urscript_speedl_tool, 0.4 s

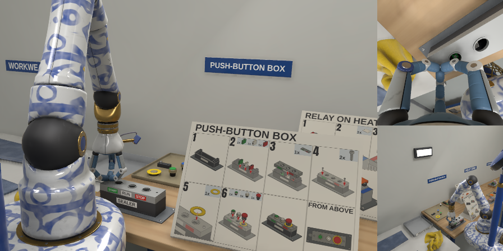R -227 401 960, 0 100 -1, 3 -1 -100, 3, tips 0 -9 132, 9 5 132, -8 4 133. Base. Camera 468, 1 23 97, 100 -3 0

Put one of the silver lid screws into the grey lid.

speedl(in_tool([0.000, 0.004, 0.003, -0.03, 0.01, 1.57]), a=5)
rq_move(255)
set_thumb([0.000, -0.005, 0.003])
set_index([0.005, 0.003, 0.002])
set_middle([-0.005, 0.002, 0.004])
set_base([0.000, 0.000, 0.000])
